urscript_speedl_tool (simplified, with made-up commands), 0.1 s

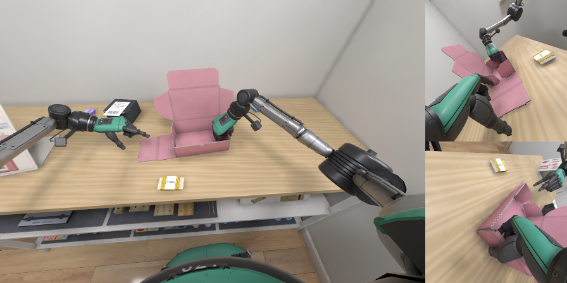R 56 462 436, 13 95 27, -92 22 -32, 9, tips 15 30 124, 15 64 126, 7 44 74, -10 40 66, -21 39 59. L -310 429 385, 36 93 9, -90 38 -22, 72, tips 15 12 123, 15 -105 123, 6 -44 75, -10 -40 66, -21 -39 60. Base. Head -8 43. Camera 488, 1 74 67, 100 -1 0

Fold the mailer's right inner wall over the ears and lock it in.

right: speedl(in_tool([-0.001, 0.004, 0.000, 0.00, -0.04, 0.01]), a=5)
right: rq_move(255)
right: set_thumb([0.000, 0.000, 0.000])
right: set_index([0.000, 0.000, 0.000])
right: set_middle([0.000, 0.000, 0.000])
right: set_ring([0.000, 0.000, 0.000])
right: set_little([0.000, 0.000, 0.000])
left: speedl(in_tool([0.000, 0.000, 0.000, 0.00, 0.00, 0.00]), a=5)
left: rq_move(63)
left: set_thumb([0.000, 0.000, 0.000])
left: set_index([0.000, 0.000, 0.000])
left: set_middle([0.000, 0.000, 0.000])
left: set_ring([0.000, 0.000, 0.000])
left: set_little([0.000, 0.000, 0.000])
set_base([0.000, 0.000, 0.00])
set_head([0.00, 0.00])
